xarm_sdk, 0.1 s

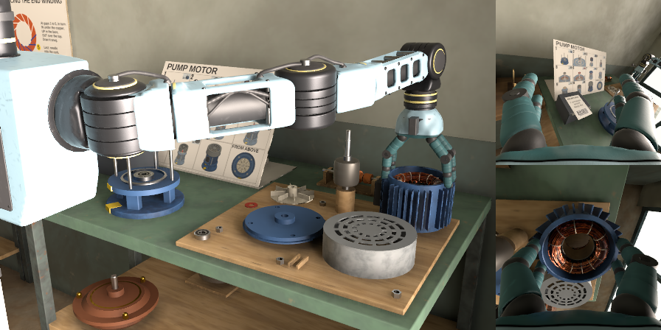R 567 -533 117, 0 -5 -100, 3 -100 5, 103, tips 19 -58 132, 19 61 131, -19 61 131, -19 -58 132. L 415 361 265, 80 -60 -8, -55 -77 31, 112, tips 19 66 131, 19 -66 131, -19 -66 131, -19 66 131. Base. Camera -441 -784 472, 80 51 -32, 54 -84 -1
right.set_servo_cartesian([567.2, -533.2, 117.1, 176.9, 0.4, 1.7])
right.set_gripper_position(786)
right.move_thumb(19.1, -58.3, 131.6)
right.move_index(18.6, 61.3, 131.0)
right.move_middle(-18.6, 61.1, 131.1)
right.move_ring(-18.6, -58.3, 132.0)
left.set_servo_cartesian([415.4, 360.7, 264.6, 103.9, -71.2, 39.8])
left.set_gripper_position(850)
left.move_thumb(18.6, 66.1, 131.0)
left.move_index(18.6, -66.2, 131.0)
left.move_middle(-18.6, -66.2, 131.0)
left.move_ring(-18.6, 66.2, 131.0)
base.move(0.0, 0.0, 0.0)

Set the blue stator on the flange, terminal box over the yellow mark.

right.set_servo_cartesian([553.8, -528.7, 158.6, 177.2, 0.0, 6.7])
right.set_gripper_position(675)
right.move_thumb(18.5, -23.4, 132.3)
right.move_index(18.6, 4.0, 126.8)
right.move_middle(-18.6, 4.8, 127.9)
right.move_ring(-18.6, -4.9, 128.1)
left.set_servo_cartesian([411.6, 364.5, 264.3, 102.7, -71.2, 41.0])
base.move(-0.1, 0.0, 0.0)
